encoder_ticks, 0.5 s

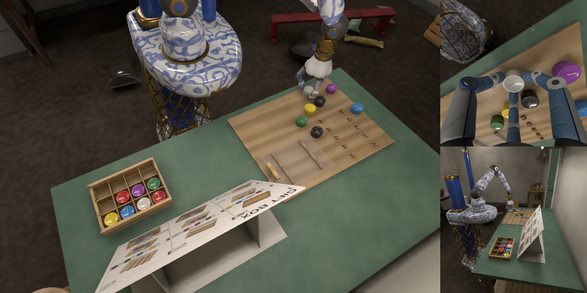R joints -69 48 -15 105 21 29 10, 311 378 811, 1 -1 -100, 87 50 1, 35, tips 0 -25 146, 22 13 146, -22 13 146. Torso joints 567. Base. Camera 754 -242 1511, -46 25 -85, 47 88 0
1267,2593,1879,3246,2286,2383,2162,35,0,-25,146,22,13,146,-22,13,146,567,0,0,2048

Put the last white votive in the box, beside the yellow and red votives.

1264,2570,1872,3257,2280,2396,2165,17,0,-7,138,0,0,135,0,1,134,567,0,0,2048
